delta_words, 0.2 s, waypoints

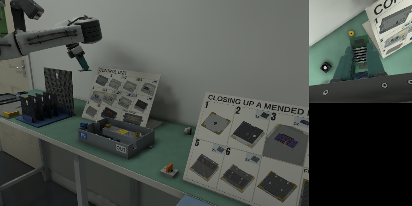R -391 183 1313, 36 90 25, 57 0 -82, 25. Base. Camera 452, 0 29 96, 100 -1 0

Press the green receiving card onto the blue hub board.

R right 25 down 1 near 56 tipnear 1 cw 10 close 24
